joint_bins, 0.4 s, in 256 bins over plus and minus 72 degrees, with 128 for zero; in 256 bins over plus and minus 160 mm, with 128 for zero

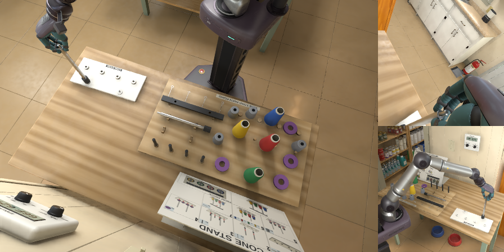R joints 23 41 -5 71 -9 33 20, 658 -303 238, 0 0 -100, 77 -64 0, 5, tips 15 36 124, 21 59 125, 4 53 125, -13 51 122, -27 53 109. Torso joints 756. Base. Camera 764 361 871, -27 -20 -94, -65 76 2

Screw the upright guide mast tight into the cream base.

107 134 102 122 122 143 172 0 128 128 128 128 128 128 128 128 128 128 128 128 128 128 128 128 128 128 128
